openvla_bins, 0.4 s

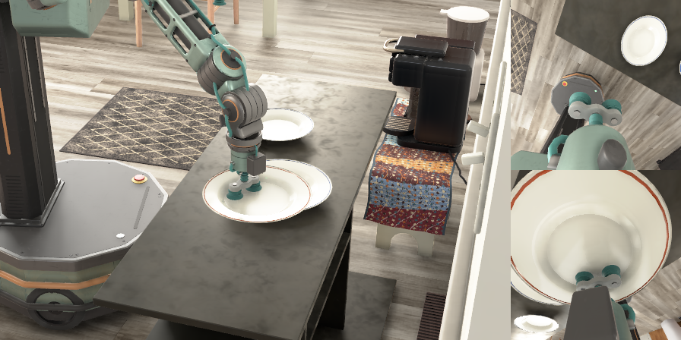R -22 44 1673, 0 87 49, -76 32 -56, 0. L -85 -412 2064, -1 87 50, -5 50 -86, 40. Camera 1586, 1 -87 -50

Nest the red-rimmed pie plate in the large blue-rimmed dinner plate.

149 99 185 128 128 128 0 128 128 128 128 128 128 255
